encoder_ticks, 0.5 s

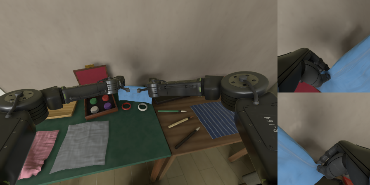R joints 96 21 -117 85 28 -59 103, 687 -84 171, 42 -4 -91, 90 -9 42, 0, tips 14 31 103, 20 41 105, 3 38 103, -8 36 47, -18 35 43. L joints 85 31 -101 82 24 -45 81, 706 101 171, 42 -4 -91, -90 10 -42, 0, tips 13 -30 103, 20 -40 105, 3 -39 104, -9 -36 47, -18 -35 43. Torso joints 709. Base. Head 0 41. Camera 139 -7 607, 75 0 -66, 0 -100 0
3142,2285,715,3014,2366,1373,3219,0,14,31,103,20,41,105,3,38,103,-8,36,47,-18,35,43,3018,2396,903,2984,2316,1533,2974,0,13,-30,103,20,-40,105,3,-39,104,-9,-36,47,-18,-35,43,709,0,0,2048,2047,2516

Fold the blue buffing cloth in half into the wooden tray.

3142,2284,716,3014,2366,1371,3219,0,15,46,97,17,32,100,5,34,100,-9,35,47,-18,35,43,3018,2398,903,2986,2315,1534,2974,0,14,-46,97,17,-32,101,4,-33,100,-9,-36,47,-18,-34,43,709,6,101,2086,2047,2516
